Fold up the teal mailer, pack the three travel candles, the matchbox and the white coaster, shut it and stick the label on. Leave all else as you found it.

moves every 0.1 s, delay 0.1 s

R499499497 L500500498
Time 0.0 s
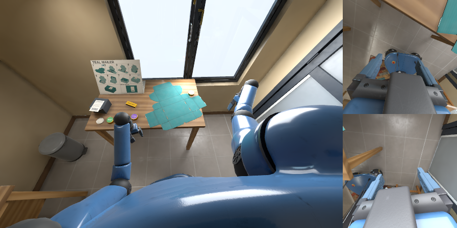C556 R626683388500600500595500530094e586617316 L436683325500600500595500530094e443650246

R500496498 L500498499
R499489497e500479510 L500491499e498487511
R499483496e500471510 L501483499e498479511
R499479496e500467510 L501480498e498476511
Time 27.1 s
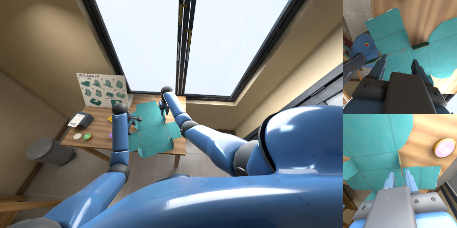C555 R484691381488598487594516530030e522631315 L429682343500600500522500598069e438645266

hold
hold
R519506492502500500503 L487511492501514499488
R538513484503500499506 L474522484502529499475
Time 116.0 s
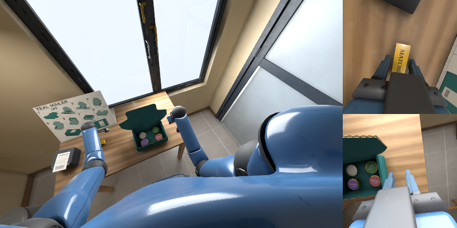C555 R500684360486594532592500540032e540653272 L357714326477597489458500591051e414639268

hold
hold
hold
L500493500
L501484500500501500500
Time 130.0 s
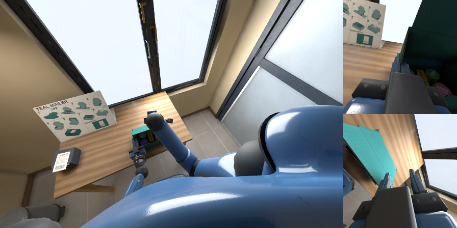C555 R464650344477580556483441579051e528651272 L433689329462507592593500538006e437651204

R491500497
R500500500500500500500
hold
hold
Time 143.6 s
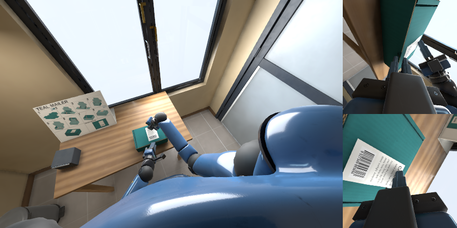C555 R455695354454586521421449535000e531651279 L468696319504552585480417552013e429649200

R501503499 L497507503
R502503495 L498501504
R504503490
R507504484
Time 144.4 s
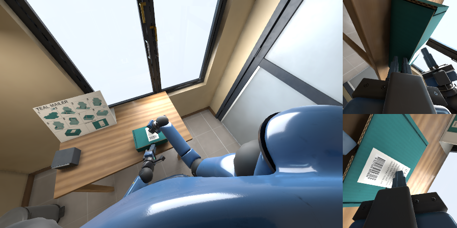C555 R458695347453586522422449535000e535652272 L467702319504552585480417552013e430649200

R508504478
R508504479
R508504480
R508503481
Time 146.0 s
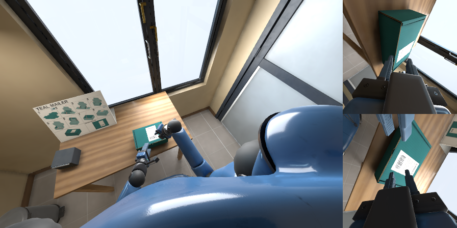C555 R478681333454586520421450535034e547654258 L458686314504552585480417552038e430645190

R546477508 L475460504
R543478506 L476463503
R526486503 L485477502
hold
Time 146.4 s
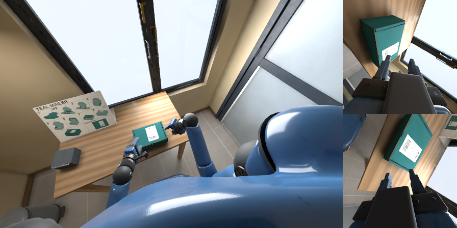C555 R496672336454586521421449535050e547654255 L447670315504552585479417552050e440644185

hold
R500500501
L500500500
hold
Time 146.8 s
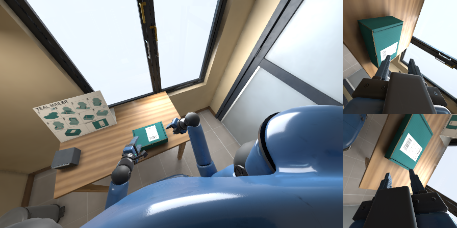C555 R497671336454586521421450535050e547654255 L447669315504552585480417552050e442644186

hold
hold
hold
hold
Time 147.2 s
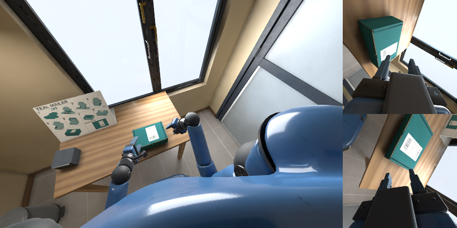C555 R497671336454586521421450535050e547654255 L447669315504552585480417552050e441644186

hold
hold
hold
hold
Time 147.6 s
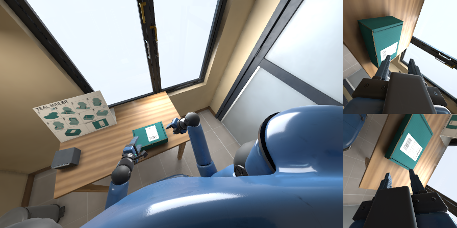C555 R497671336454586521421450535050e547654255 L447669315504552585480417552050e441644186

done
